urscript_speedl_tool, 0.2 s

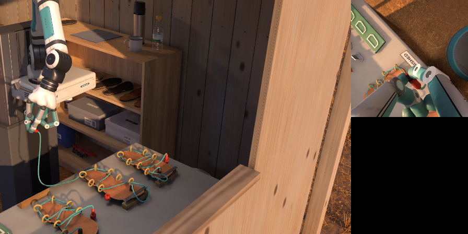R -461 709 1342, -35 88 -31, 66 47 58, 37, tips 0 25 106, 9 -2 147, 16 22 108, -16 22 108, -10 -2 148. Base. Camera 975, 3 43 90, 100 -7 0

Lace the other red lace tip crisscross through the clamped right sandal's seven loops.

speedl(in_tool([-0.037, 0.194, 0.178, -0.66, -0.17, -0.43]), a=5)
rq_move(196)
set_thumb([0.000, 0.000, 0.000])
set_index([0.000, 0.000, 0.000])
set_middle([0.000, 0.000, 0.000])
set_ring([0.000, 0.000, 0.000])
set_little([0.000, 0.000, 0.000])
set_base([0.000, 0.000, 0.00])
